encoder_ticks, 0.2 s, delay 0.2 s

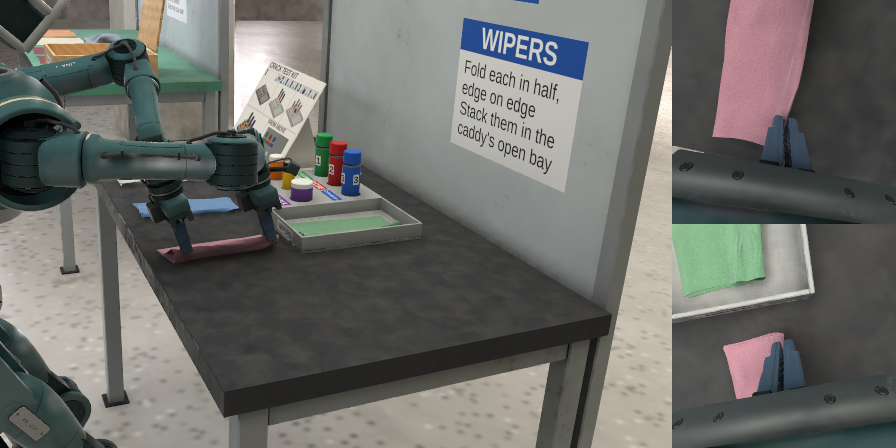R joints 90 29 -99 91 -106 75 -110, 543 -113 898, 27 -3 -96, -9 -100 0, 3. L joints 105 -7 -112 103 -97 68 -74, 357 -100 898, 28 -2 -96, -9 -100 0, 4. Torso joints 376. Base. Camera -206 -1468 1500, 53 78 -35, 84 -54 5
3070,2373,918,3083,848,2902,802,3,3247,1969,779,3217,949,2824,1211,4,376,0,0,2048

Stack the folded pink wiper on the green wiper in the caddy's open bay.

3110,2362,944,3082,885,2946,796,0,3291,2009,824,3246,998,2857,1181,0,376,0,0,2048
